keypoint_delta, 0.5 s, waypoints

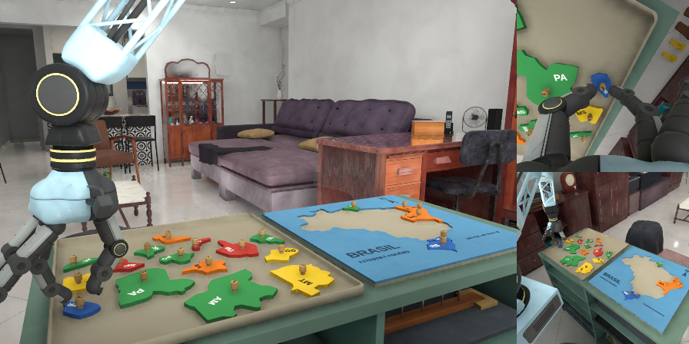R -270 276 561, -4 100 -3, -74 -5 -67, 20, tips 0 -23 176, 30 124 157, 0 21 178, -30 124 158. Base. Camera 326, 0 19 98, 100 1 0

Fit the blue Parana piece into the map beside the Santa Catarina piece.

R501512500496500497502500503t500503500i500500500m500497500r500500500 B500500500
